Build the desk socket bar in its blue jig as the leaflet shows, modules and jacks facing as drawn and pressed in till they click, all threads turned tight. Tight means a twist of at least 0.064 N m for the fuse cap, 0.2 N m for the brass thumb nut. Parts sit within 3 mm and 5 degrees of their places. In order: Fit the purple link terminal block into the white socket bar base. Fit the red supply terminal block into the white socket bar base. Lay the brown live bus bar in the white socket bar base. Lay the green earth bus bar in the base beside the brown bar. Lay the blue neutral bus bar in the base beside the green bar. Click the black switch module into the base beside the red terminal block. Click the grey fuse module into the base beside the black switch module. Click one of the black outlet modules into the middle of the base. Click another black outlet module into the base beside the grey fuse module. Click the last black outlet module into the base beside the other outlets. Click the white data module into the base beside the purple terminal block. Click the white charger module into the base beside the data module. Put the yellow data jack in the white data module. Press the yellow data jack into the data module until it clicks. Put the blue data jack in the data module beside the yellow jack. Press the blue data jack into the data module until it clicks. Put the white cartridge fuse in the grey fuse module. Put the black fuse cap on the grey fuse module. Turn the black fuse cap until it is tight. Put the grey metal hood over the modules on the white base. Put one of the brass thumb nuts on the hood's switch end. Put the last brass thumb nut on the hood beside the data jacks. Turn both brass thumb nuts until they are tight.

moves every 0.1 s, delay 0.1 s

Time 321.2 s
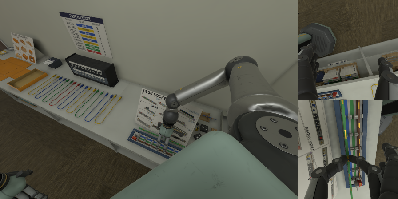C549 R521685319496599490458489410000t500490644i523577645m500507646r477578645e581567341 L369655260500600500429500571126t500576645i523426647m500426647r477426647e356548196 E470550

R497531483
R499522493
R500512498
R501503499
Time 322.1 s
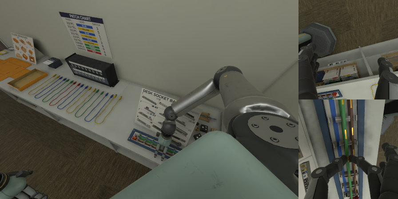C549 R520696315495599490458489410000t500490644i523577645m500507646r477578645e577574341 L369655260500600500429500571126t500576645i523426647m500426647r477426647e356548196 E470550

R501500499
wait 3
R501503500e493500502
R500506501499499499500e490502503
R500507501e492504502
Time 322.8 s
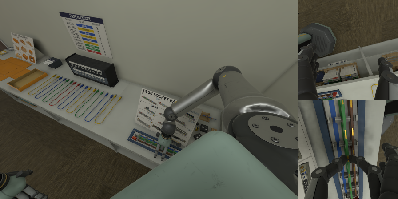C549 R520697315496599489459489410000t500490644i523577645m500507646r477578645e575574342 L369655260500600500429500571126t500576645i523426647m500426647r477426647e356548196 E470550

R500506499
R501506499
R502506499
R501504499
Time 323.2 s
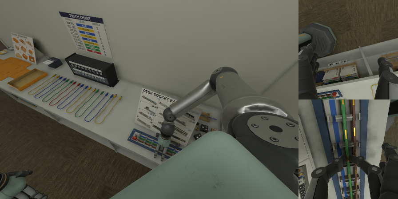C549 R520700315496599489459488410000t500490644i523577645m500507646r477578645e574576341 L369655260500600500429500571126t500576645i523426647m500426647r477426647e356548196 E470550

hold
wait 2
Rt500508496m500489495
R501498500t500501500m500499500
Rt500499500m500501500
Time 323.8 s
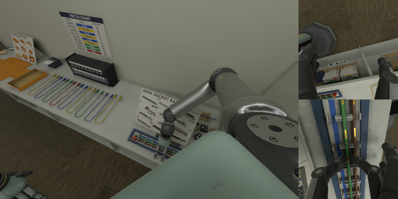C549 R520700315496599489459488410000t500490644i523577645m500507646r477578645e574576341 L369655260500600500429500571126t500576645i523426647m500426647r477426647e356548196 E470550

R501498499t500499500
Rt500499499m500500499
Rt500499499m500500499
Rt500496500i500502499m500504500r500502499
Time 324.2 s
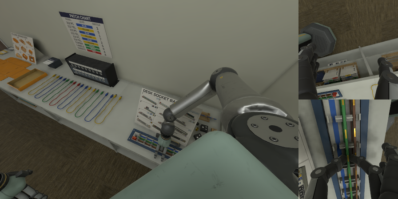C549 R520700315496599489459488410003t500488644i523577645m500509646r477578645e574576341 L369655260500600500429500571126t500576645i523426647m500426647r477426647e356548196 E470550

Ri500513493m500505500r500512493
Rt500499501i500519489m500502501r500514492
R501492500t500497500i500519488m500504500r500514492
R501481500t500494501i500513491m500508501r500511492
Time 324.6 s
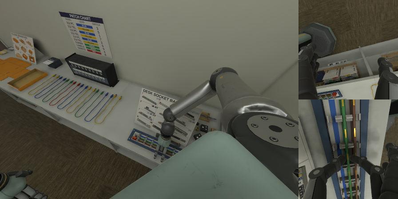C549 R520699315496599489459488410009t500486645i523590639m500512646r477589639e575575341 L369655260500600500429500571126t500576645i523426647m500426647r477426647e356548196 E470550

R503468506t500490500i500508493m500511500r500510493
R505457516t500491500i500505496r500509493
R508451525i500503497e519465499
R510449530500500499500i500502498e522466496
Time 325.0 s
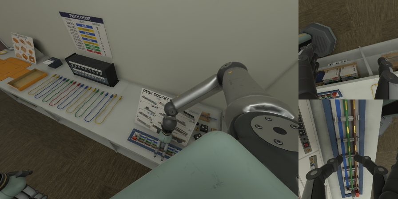C549 R521684320496599489459488410027t500477645i523601630m500522646r477601631e583564341 L369655260500600500429500571126t500576645i523426647m500426647r477426647e356548196 E470550

R510446533t500498500e522468493
R510447532i500502498
R510446533i500502498
R511446533
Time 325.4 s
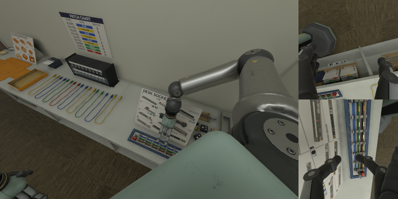C549 R525662334496599489459489410030t500475645i523599633m500523646r477602629e593552336 L369656260500600500429500571126t500576645i523426647m500426647r477426647e356548196 E470550

R511445533
R510447533
R513450536i500503498e503479496
R519455540e503477496
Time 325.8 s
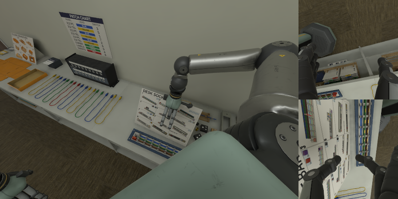C549 R531636351496599489459488410031t500475645i523597634m500523646r477602629e598544332 L369655260500600500429500571126t500576645i523426647m500426647r477426647e356548196 E470550

R525466545i500504496e501480497
R532481548i500504496e499487499
R538495548i500503497e497496502
R541505548e494501505
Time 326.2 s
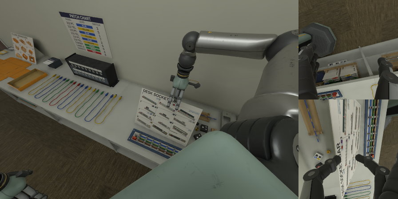C549 R544626371496599489459488410031t500475645i523602630m500523646r477602629e599538331 L369655260500600500429500571126t500576645i523426647m500426647r477426647e356548196 E470550

R542511546501500499500e491500507
R542514546e486499510
R541519541e484504512
R541528534e485512512
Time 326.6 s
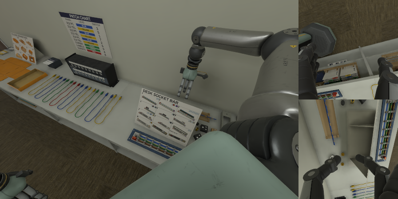C549 R560631389496599489459488410031t500475645i523602629m500523646r477602629e594539335 L369655259500600500429500571126t500576645i523426647m500426647r477426647e356548196 E470550

R538540522502499499500
R535550509503499499500
R529555497504499499500
R526558489504499499500e509528493
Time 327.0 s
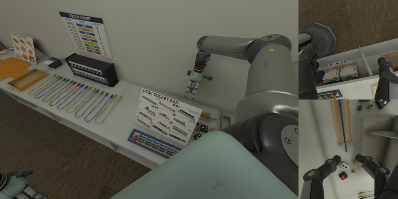C549 R576649396497600491460490409031t500475645i523602629m500523646r477602629e593548336 L369655259500600500429500571126t500576645i523426647m500426647r477426647e356548195 E470550

R522558485e506529494
R522560484503499500500
R520557486503499500500
R520555486503499499500
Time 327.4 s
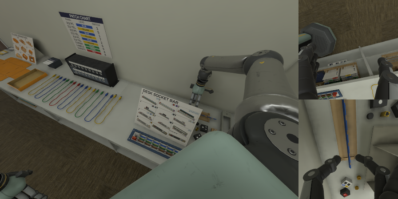C549 R587678391498600494461494408031t500475645i523602629m500523646r477602629e594560335 L369655260500600500429500571126t500576645i523426647m500426647r477426647e356548196 E470550

R515545489
R509532492502500500500
R503518496
R501507497
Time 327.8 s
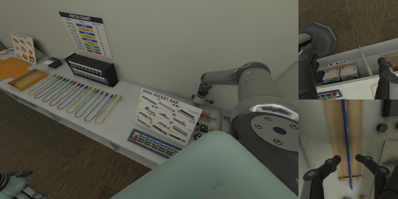C549 R592693388499600496462496408031t500475645i523602629m500523646r477602629e592568335 L369655259500600500429500571126t500576645i523426647m500426647r477426647e356548196 E470550

hold
hold
hold
hold
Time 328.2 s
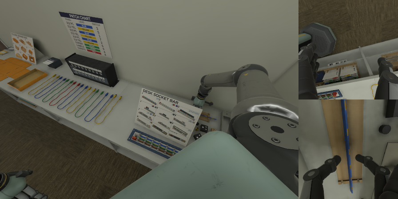C549 R592694388499600497462497408031t500475645i523602629m500523646r477602629e592568335 L369655259500600500429500571126t500576645i523426647m500426647r477426647e356548196 E470550

hold
hold
R500498499
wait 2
R500500498
R499505497t500504500m500497500
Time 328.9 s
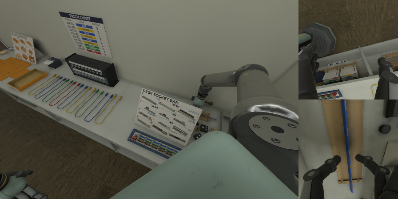C549 R592693388499600497462497408031t500475645i523602629m500523646r477602629e592568335 L369655260500600500429500571126t500576645i523426647m500426647r477426647e356548196 E470550

R498511496t500505500m500495500
R498513496
R498513497t500505500m500495500
R499512498t500505500m500495500
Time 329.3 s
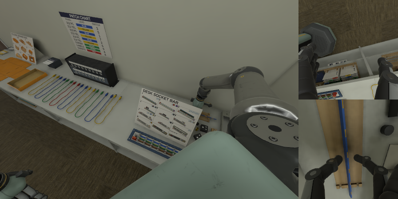C549 R591700386499600497462496408020t500480645i523602629m500518646r477602629e589572335 L369655260500600500429500571126t500576645i523426647m500426647r477426647e356548196 E470550

R500510499t500505500m500495500
R501505499t500505500m500495500
Rt500505500m500495500
Rt500505500m500495500
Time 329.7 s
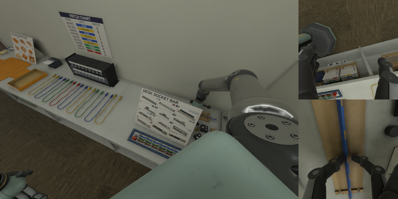C549 R591702386499600497462497408010t500485645i523602629m500512647r477602629e588574335 L369655259500600500429500571126t500576645i523426647m500426647r477426647e356548196 E470550

Rt500499500m500495500
Rt500498500m500495500
Rm500495500
Rt500503499m500496498
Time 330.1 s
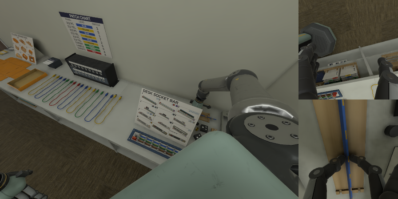C549 R591702386499600497462497408006t500484645i523602629m500508647r477602629e588574335 L369655260500600500429500571126t500576645i523426647m500426647r477426647e356548196 E470550

Rt500510496i500497503m500488494r500497503
Rt500516494i500494505m500481490r500494505
Rt500517493m500480489
R500497499t500515494i500494505r500494505
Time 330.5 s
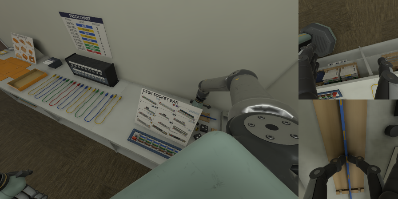C549 R591702386499600497462497408000t500488644i523598633m500505645r477598633e588574335 L369655259500600500429500571126t500576645i523426647m500426647r477426647e356548196 E470550

R500487499i500494505m500480489r500494505
R499474500i500493505r500494505
R493461501i500493505r500494504
R486452503i500493504r500496503
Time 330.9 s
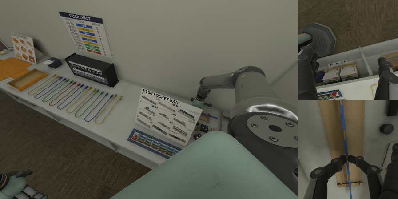C549 R589690387499600497462497408000t500488644i523590639m500505645r477590639e593567334 L369655259500600500429500571126t500576645i523426647m500426647r477426647e356548196 E470550

R478445507i500493504r500497502e509469500
R473443508499500500500i500494504r500496502
R470441509i500494503r500498501
R471441509498501500500r500498501
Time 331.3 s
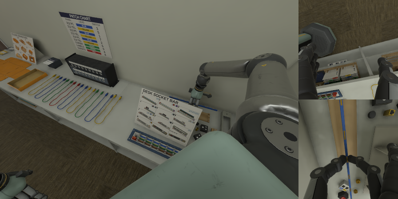C549 R577665391498600497462496408000t500488644i523583643m500505645r477587641e597555333 L369655260500600500429500571126t500576645i523426647m500426647r477426647e356548196 E470550

R471441510i500498501r500496502
R471442509i500497501
R469442506
R466444500499500500500r500497502e488477507
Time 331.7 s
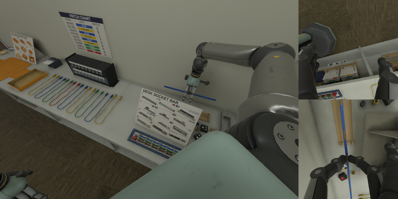C549 R566643395498600496461495408000t500488644i523579644m500505645r477583643e596547334 L369655259500600500429500571126t500576645i523426647m500426647r477426647e356548196 E470550

R462450487498500500500e491474504
R459459474498501501500e495478501
R459472460498501501500e501484497
R462485451498501501500i500499500r500501499e504493496
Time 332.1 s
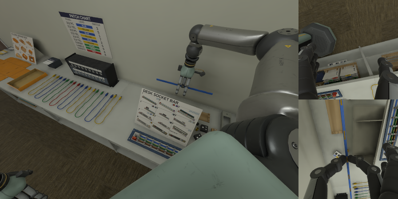C549 R547625383497600494460493408000t500488644i523578645m500505645r477581644e595538334 L370655259500600500429500571126t500576645i523426647m500426647r477426647e356548196 E470550

R464497446497501501500e504500497
R467508446497501501500e500503500
R472523448r500499500
R478535451
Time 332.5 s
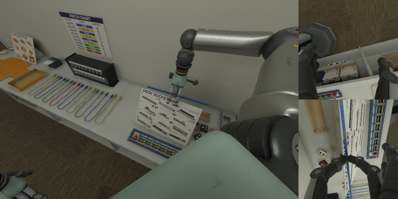C549 R534629363497600492459491409000t500488644i523577645m500505645r477582643e597539333 L369655260500600500429500571126t500576645i523426647m500426647r477426647e356548196 E470550

R484545455r500497501
R489551460t500514493r500497501
R492553462499500501500
R492554462
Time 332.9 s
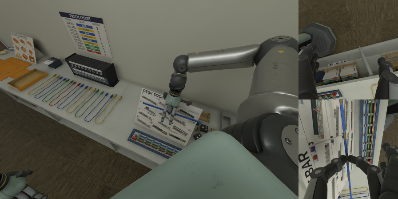C549 R528653344497600491459490409000t500488644i523577645m500505645r477578645e594546335 L369655260500600500429500571126t500576645i523426647m500426647r477426647e356548196 E470550

R492553463499501502500
R492553462e484529508
R492552463e483533507
R493551464e478533507
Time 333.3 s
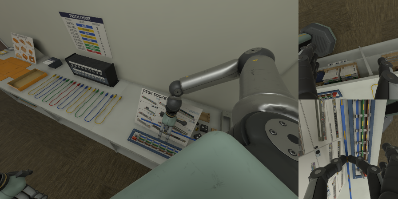C549 R524674329496599490459489410000t500488644i523577645m500505645r477578645e587559339 L369655260500600500429500571126t500576645i523426647m500426647r477426647e356548196 E470550

R494547469e479529506
R495540475e481528503
R497531485
R499522493
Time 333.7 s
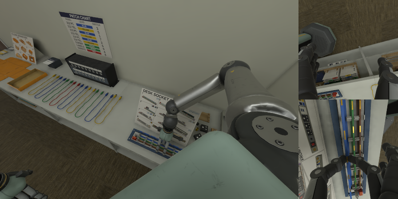C549 R522693319496599490458489410000t500488644i523577645m500505645r477578645e579570341 L369655260500600500429500571126t500576645i523426647m500426647r477426647e356548196 E470550

R501512498
hold
hold
hold
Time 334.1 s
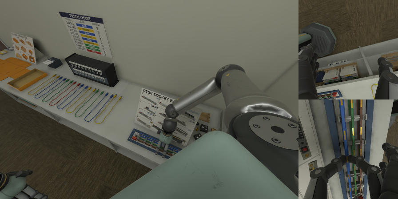C549 R522695319495599490459489410000t500488644i523577645m500505645r477578645e579572341 L369655260500600500429500571126t500576645i523426647m500426647r477426647e356548196 E470550

R500499499
hold
R500501499
R501505498
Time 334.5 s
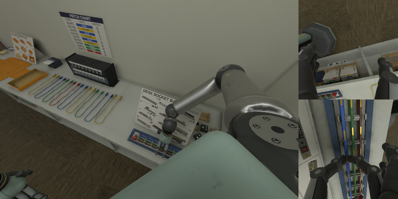C549 R522696319495599490459489410000t500488644i523577645m500505645r477578645e578572341 L369655260500600500429500571126t500576645i523426647m500426647r477426647e356548196 E470550

R501507498
R501506499
R500506499
R500507499
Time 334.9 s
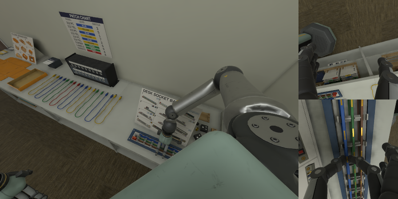C549 R522699318495599490459489410000t500488644i523577645m500505645r477578645e577574341 L369655260500600500429500571126t500576645i523426647m500426647r477426647e356548196 E470550

R500506499
R501503499
hold
hold
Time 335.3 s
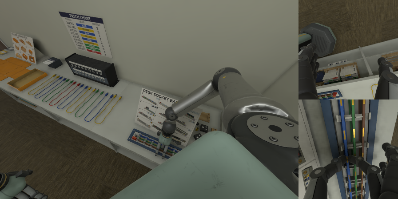C549 R522701318495599490459489410000t500488644i523577645m500505645r477578645e577576341 L369655260500600500429500571126t500576645i523426647m500426647r477426647e356548196 E470550

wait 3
R501499499
hold
hold
R501499499t500511495m500485492
R501498499t500504499m500495498
Rt500499500m500501500
